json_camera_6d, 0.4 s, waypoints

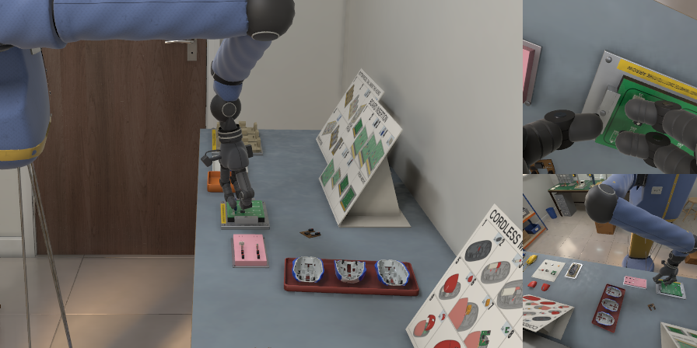R -51 81 2241, 14 94 31, -36 -25 90, 15, tips 0 -18 159, 15 23 167, -15 17 160. Base. Camera 1554, 2 -96 -29
{"arm": {"position": [-0.051, 0.081, 2.241], "rotation": [-0.922, 0.240, -0.303, -0.360, -0.247, 0.899], "gripper": 0.015, "thumb": [0.000, -0.018, 0.159], "index": [0.015, 0.023, 0.167], "middle": [-0.015, 0.017, 0.160]}, "base": [0.000, 0.000, 0.000]}

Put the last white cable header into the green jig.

{"arm": {"position": [-0.048, 0.093, 2.164], "rotation": [-0.591, 0.224, -0.775, -0.806, -0.109, 0.582], "gripper": 0.013, "thumb": [0.000, -0.018, 0.159], "index": [0.015, 0.017, 0.160], "middle": [-0.015, 0.017, 0.160]}, "base": [0.000, 0.000, 0.000]}
